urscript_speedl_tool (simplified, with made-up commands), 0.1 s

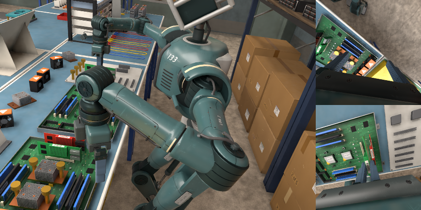R -216 523 1198, 1 100 0, 9 0 100, 11. L -98 461 497, 0 100 0, 37 0 -93, 110. Base. Camera 679, 6 50 86, 99 -12 0

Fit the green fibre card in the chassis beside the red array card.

right: speedl(in_tool([0.013, -0.099, 0.174, 0.00, 0.00, 0.00]), a=5)
right: rq_move(255)
left: speedl(in_tool([0.000, 0.000, 0.000, 0.00, 0.00, 0.00]), a=5)
left: rq_move(0)
set_base([0.000, 0.000, 0.00])
